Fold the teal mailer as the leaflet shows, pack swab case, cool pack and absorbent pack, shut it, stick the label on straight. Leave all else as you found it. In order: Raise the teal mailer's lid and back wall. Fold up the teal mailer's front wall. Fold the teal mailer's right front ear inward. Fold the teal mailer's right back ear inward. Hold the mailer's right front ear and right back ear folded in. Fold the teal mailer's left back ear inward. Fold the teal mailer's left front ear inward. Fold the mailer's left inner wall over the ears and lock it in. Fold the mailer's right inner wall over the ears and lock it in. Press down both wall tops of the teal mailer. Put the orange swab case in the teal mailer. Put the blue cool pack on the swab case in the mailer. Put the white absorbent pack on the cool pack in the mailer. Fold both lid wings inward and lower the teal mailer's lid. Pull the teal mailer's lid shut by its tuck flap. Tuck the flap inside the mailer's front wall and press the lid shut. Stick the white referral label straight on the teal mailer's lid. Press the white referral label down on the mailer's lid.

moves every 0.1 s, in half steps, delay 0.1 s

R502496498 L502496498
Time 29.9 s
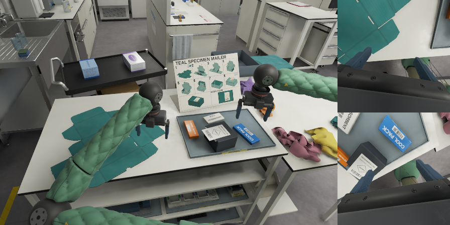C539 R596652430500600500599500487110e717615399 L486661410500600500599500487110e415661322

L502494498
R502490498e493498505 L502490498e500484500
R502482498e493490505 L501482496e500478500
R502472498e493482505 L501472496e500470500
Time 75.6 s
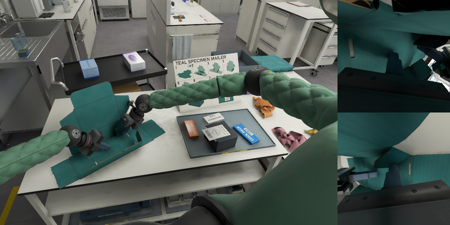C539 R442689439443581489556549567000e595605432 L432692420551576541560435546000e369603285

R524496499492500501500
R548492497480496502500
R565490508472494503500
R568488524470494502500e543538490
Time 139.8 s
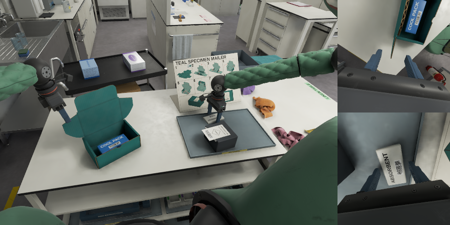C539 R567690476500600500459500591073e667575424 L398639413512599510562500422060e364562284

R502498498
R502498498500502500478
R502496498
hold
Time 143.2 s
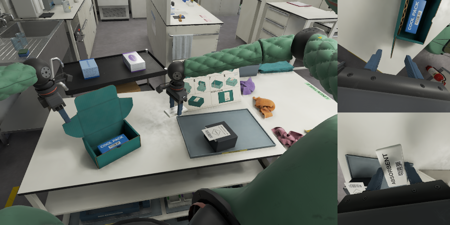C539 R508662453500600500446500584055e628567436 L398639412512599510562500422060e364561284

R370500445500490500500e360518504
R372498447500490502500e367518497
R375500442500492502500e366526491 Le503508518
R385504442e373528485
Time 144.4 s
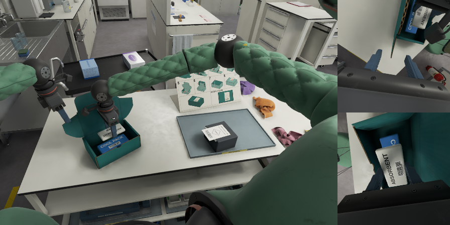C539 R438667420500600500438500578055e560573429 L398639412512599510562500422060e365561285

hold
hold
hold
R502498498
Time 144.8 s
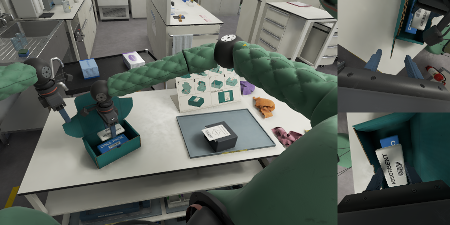C539 R438667420500600500438500579055e560573429 L399639412512599510562500422060e365561285

R504498497
R506496499
hold
hold
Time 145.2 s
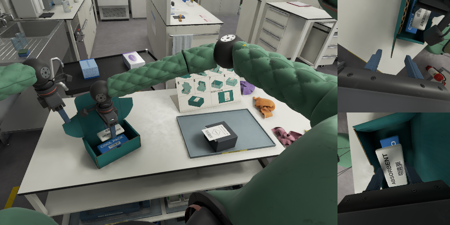C539 R438667420500600500438500578055e560573429 L398639412512599510563500422060e365561285

hold
R502524498
R502548498502498500500e473538487
R502562500e471544485
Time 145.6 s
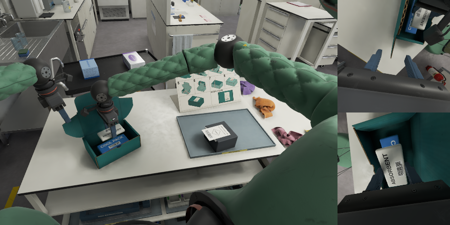C539 R438668420500600500438500579055e560574429 L398639412512599510562500422060e365561285

R502552500e475542486
R504542497e479542488
R504526499e482532489
R504510499
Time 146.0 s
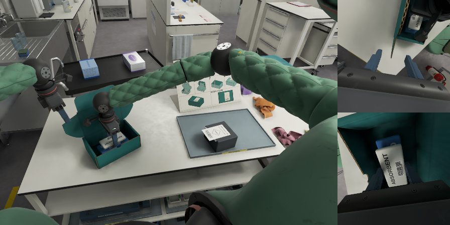C539 R438680420500600500437500578055e558580427 L398639412512599510562500422060e365561285

hold
hold
hold
R502498500500500500517
hold
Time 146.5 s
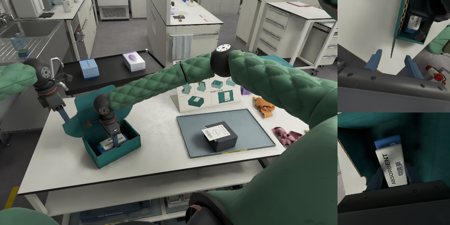C539 R438682420500600501437500578055e557581427 L398639412512599510562500422060e365561285

hold
R504494497
hold
hold
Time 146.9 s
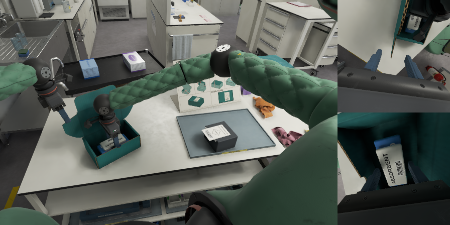C539 R438682420500600500437500578072e557581427 L398639412512599510562500422060e365561285

R502492500
R502454500
R506410499e501460504
R521386502498500502500e521444512
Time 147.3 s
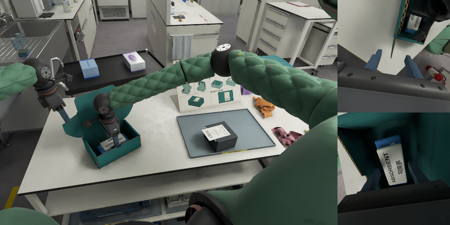C539 R438679420500600500437500578072e558580427 L398639412512599510562500422060e365561285

R541390502496500503496e538452517
R571398509495500505500e570458525
R592408513495500505492
R598414534493500507500
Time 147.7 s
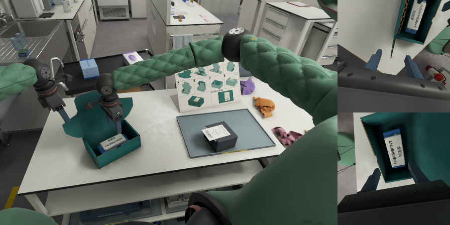C539 R445657421498600499437500578068e569567432 L398639412512599510562500422060e365561285

R588422557491500508497
R561438588491500508500e567496512
R532452606493500507500e538504505
R500470606495500507500e498514500
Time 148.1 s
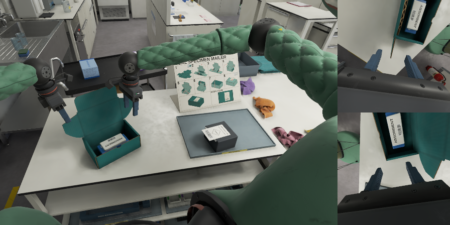C539 R463642432492600494437500578061e591561437 L399639412512599510563500422060e365561284

R477484596495500505500e467522496
R456498578e437528491
R449504563498502502500e424530488 Le505508517
R466502533
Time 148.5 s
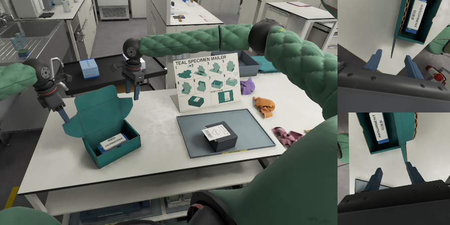C539 R459638453489599490437501578061e589563436 L398639412512599510563500422060e364561284

R492502510
R502492500502500502500
hold
R504500497500500500495 L504500497500500500495
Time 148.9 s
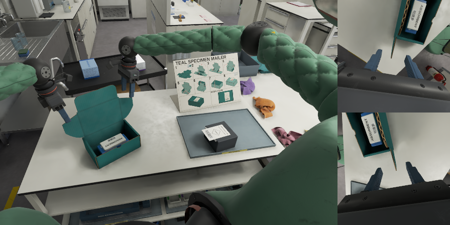C539 R454639458488599490438500578061e585564436 L398639413512599510562500422060e365561284

R500510498500500500500 L502510502
R497522496 L503522504
R497530494502500500495 L505528503500500500495
R499530494 L507528503
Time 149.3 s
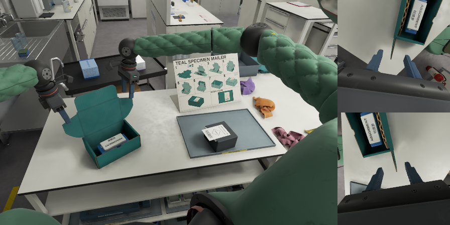C539 R454641457488599490438500578056e584565436 L398641413512599510562500422055e365562285

R499526494500500502495 L509526502500500502495
R501524494 L509526502
R501516496500500502495 L506514501502500500495
L502502500502500500500
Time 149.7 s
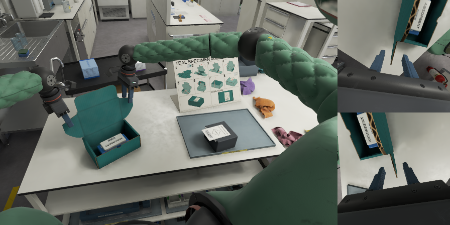C539 R453648456488599490438500578046e583569435 L399648414512599510562500422044e365565287

R502496498500500500495 L502496498500500500495
hold
R504496499500500500495 L502496498500500500495
R504496499 L502496500
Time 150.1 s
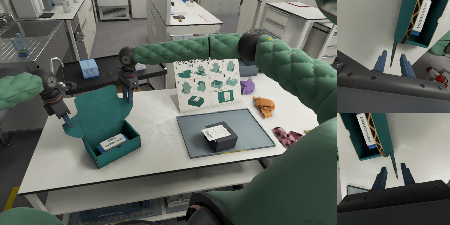C539 R453649456487599490438500578036e583570435 L399649414512599510562500422034e365565287

R504496499500500500495 L502496500500500500495
L504496499
R502496500502500500495 L504496497500500502495
R502496498
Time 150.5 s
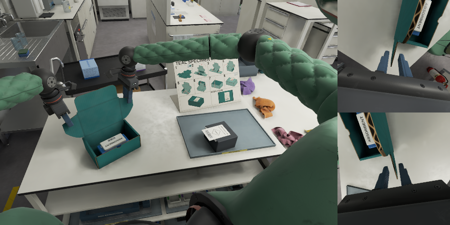C539 R453649456488599490438500578026e583570435 L399649414512599510562500422024e365565287

R504496497500500500495 L502496498500500500495
hold
R504498499500500500495 L504496499500500500495
hold
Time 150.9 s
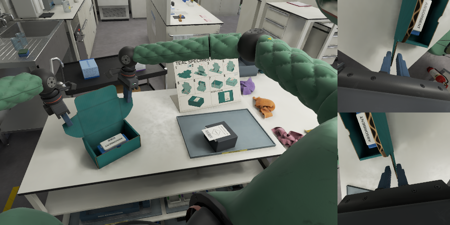C539 R453649456488599491438500578016e583570435 L399649414512599510562500422014e365565287

R502496498500500502497 L504496499500500500497
Re479506496
R504496499500500500497 L502496498500500500497
hold
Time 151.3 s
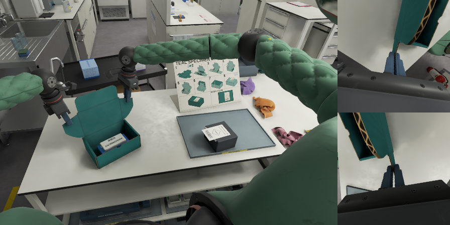C539 R453649456487599491438499578006e583569435 L399649414512599510562500422003e365565287

hold
L502496498500500500505
hold
R504496499
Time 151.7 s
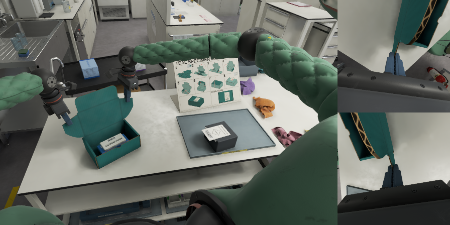C539 R453649456487599491438500578002e583569435 L399649414512599510562500422002e365565287

hold
R504498499500502500500 L504496497500498500500
R505498495500512500500 L505496495500488500500
R509498492500524500500 L509496492500476500500
R510498488500538500500 L512496490500462500500
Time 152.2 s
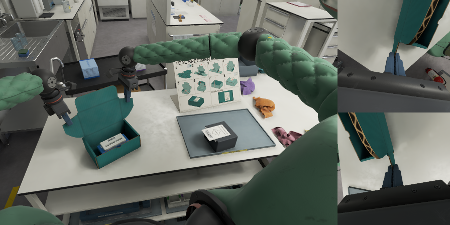C539 R453649456487599491442500582002e583569435 L400649413512599511567500425002e365565287

R511498484500548500500 L516496487500452500500
R511498482500558500500e498494500 L518496488500444500500e502498510
R510498480500560500500e492488501 L521496490500440500500e502498512
R508498478500562500500 L523496492500438500500e503500516
